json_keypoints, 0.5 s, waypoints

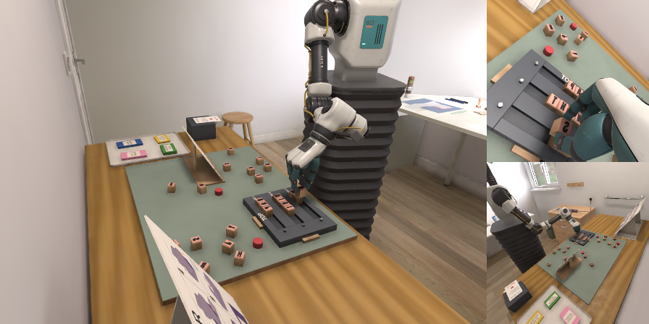R 495 -341 87, 0 0 -100, 36 -93 0, 9, tips 15 30 124, 15 62 125, 7 45 62, -10 43 56, -22 41 51. Base. Camera 1236 -579 534, -89 9 -44, 9 100 2
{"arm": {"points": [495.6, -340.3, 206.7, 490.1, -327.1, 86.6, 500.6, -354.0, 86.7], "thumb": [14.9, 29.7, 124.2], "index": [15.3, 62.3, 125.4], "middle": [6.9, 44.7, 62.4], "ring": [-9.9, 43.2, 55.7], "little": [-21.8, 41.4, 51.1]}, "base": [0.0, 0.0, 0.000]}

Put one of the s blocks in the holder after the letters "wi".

{"arm": {"points": [502.1, -332.6, 186.2, 498.2, -323.1, 66.2, 505.0, -342.0, 66.2], "thumb": [16.1, 44.4, 119.4], "index": [17.0, 47.7, 120.4], "middle": [6.9, 44.8, 62.3], "ring": [-10.0, 43.4, 55.5], "little": [-21.0, 40.7, 51.2]}, "base": [-0.1, 0.1, 0.000]}
